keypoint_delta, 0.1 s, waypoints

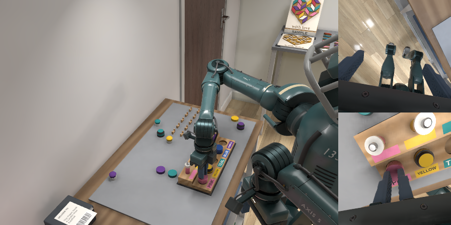R 104 845 837, 1 100 0, 59 0 81, 13. L 187 627 443, 0 100 0, -27 0 96, 110. Base. Camera 913, -1 56 83, 100 3 0

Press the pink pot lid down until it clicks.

R491460500481500477515500523 L502499500499499501499499501 B500500500
